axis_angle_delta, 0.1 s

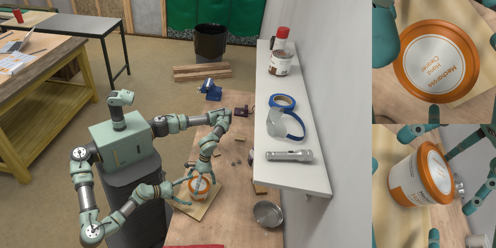R 354 193 113, 22 94 -26, 87 -7 49, 142, tips 0 -82 147, 71 41 147, -71 41 147. L 369 266 114, 15 -26 -95, -98 -18 -11, 142, tips 0 82 147, 71 -41 147, -71 -41 147. Camera 995 -237 1213, -63 42 -65, 54 84 1

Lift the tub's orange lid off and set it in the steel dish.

right position: 0.8 4.2 -1.7; rotation: 0.14 -0.08 -0.99 2.5; thumb: 0.0 0.0 0.0; middle: 0.0 0.0 0.0
left position: 0.1 -0.3 -0.2; rotation: 0.71 0.33 -0.62 12.9; thumb: 0.0 0.0 0.0; middle: 0.0 0.0 0.0
